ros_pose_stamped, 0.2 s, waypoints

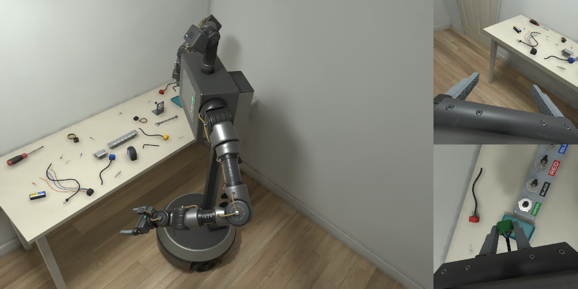R 1 -657 134, -6 -33 -94, -90 42 -9, 31. L 467 371 122, 68 -47 -55, -55 -83 3, 110. Base. Camera 506 1253 1404, -30 -68 -67, -95 30 12
right_pose: {position: {x: 0.0011, y: -0.6575, z: 0.1341}, orientation: {x: 0.521, y: -0.836, z: 0.127, w: 0.113}}
right_gripper: {position: 0.0310}
left_pose: {position: {x: 0.4670, y: 0.3711, z: 0.1218}, orientation: {x: 0.846, y: -0.246, z: 0.448, w: 0.150}}
left_gripper: {position: 0.1100}
base: {forward: 0.0000, left: 0.0000, turn_left: 0.000}

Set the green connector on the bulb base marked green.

right_pose: {position: {x: -0.0090, y: -0.6533, z: 0.1274}, orientation: {x: 0.559, y: -0.816, z: 0.105, w: 0.105}}
right_gripper: {position: 0.0000}
left_pose: {position: {x: 0.4670, y: 0.3710, z: 0.1219}, orientation: {x: 0.846, y: -0.246, z: 0.448, w: 0.150}}
base: {forward: 0.0000, left: 0.0000, turn_left: -0.001}
